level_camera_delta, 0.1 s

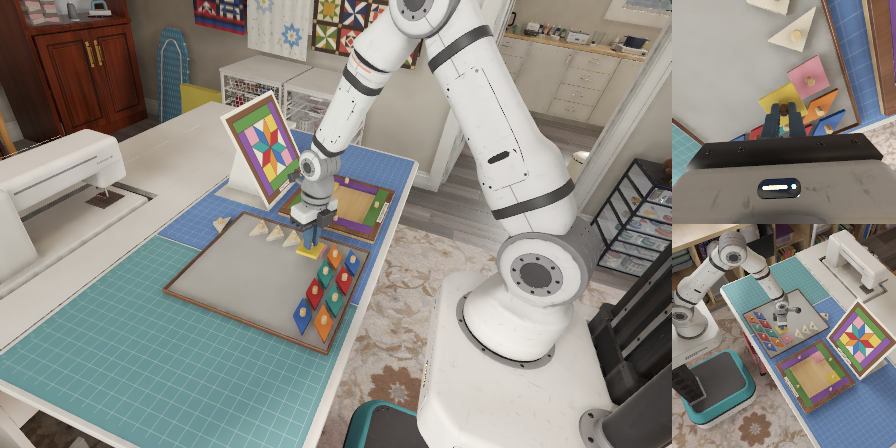R 9 585 703, 0 100 1, 69 0 72, 12. Base. Camera 662, 7 59 80, 99 -12 0

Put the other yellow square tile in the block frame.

R522495537500500500488 B500500500
